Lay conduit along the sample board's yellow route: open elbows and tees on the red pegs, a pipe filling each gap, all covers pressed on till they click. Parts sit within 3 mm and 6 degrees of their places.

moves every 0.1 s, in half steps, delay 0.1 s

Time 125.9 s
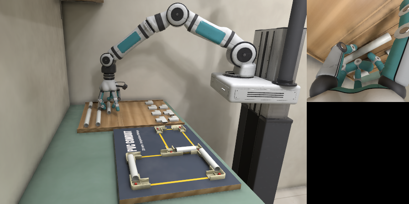C516 R443587527500600500402500479045t500483647i611464630m522530647r478530647l520506593e529469516

hold
hold
hold
Rt500509500m495493500r505493500
hold
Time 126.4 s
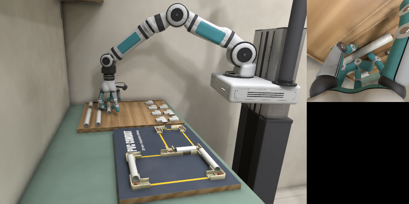C516 R443587527500600500402500479044t500484647i611464630m522530647r478530647l520506593e529469517

hold
Rr502497499
Rt500502499m498497499r502497499
Rt500503498m497496499r502496498
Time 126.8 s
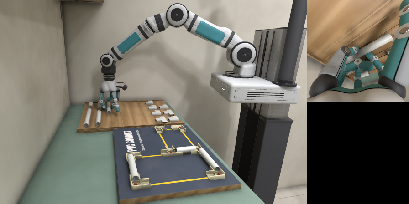C516 R443587527500600500402500479030t500491648i611464630m518525647r483524647l520506593e529469516

Rt500504496m497494498r503495497
Rt500505496m497494498r503494497
Rt500506496m497494497
Rt500507496m497494497r503494498
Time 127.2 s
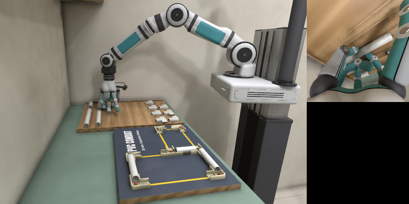C516 R443587527500600500402500479028t500491646i611464630m517523647r483523646l520506593e529469517

hold
hold
R504484500
R506468498
R517448487
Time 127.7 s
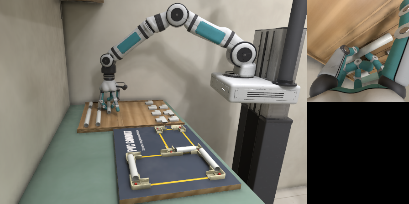C516 R443586527500600500402500479028t500491646i611464630m517523646r483523646l520506593e529468516

R532440472
R556452448
R575474429
R584490422
